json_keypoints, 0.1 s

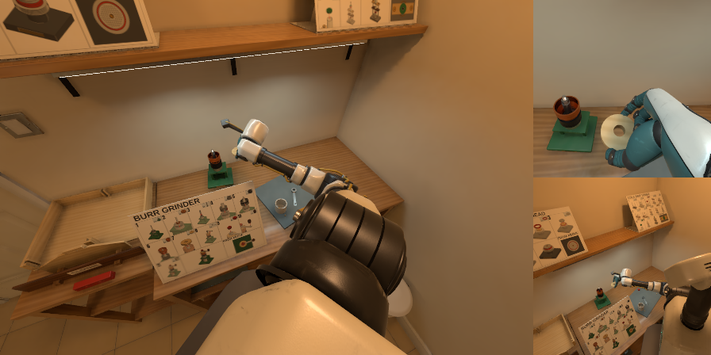R 489 -497 257, 36 22 -91, 51 -86 0, 36, tips 15 12 124, 15 82 126, 6 45 63, -11 43 56, -22 42 51. Base. Head -55 49. Camera 36 -70 772, 38 -54 -75, -82 -58 0
{"arm": {"points": [446.1, -523.3, 365.8, 475.0, -473.2, 257.0, 503.7, -521.5, 256.9], "thumb": [15.2, 12.2, 124.4], "index": [15.4, 82.0, 125.5], "middle": [6.1, 44.7, 62.9], "ring": [-10.5, 43.2, 55.8], "little": [-22.0, 41.9, 50.7]}, "base": [0.0, 0.0, 0.000], "head": [-0.955, 0.847]}

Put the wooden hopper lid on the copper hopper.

{"arm": {"points": [499.1, -519.4, 394.2, 524.2, -470.8, 285.4, 550.8, -502.3, 285.2], "thumb": [15.8, 24.0, 123.4], "index": [16.1, 70.6, 124.7], "middle": [6.1, 44.7, 62.8], "ring": [-10.7, 43.5, 55.6], "little": [-21.4, 41.2, 50.9]}, "base": [-0.1, 0.0, 0.000]}
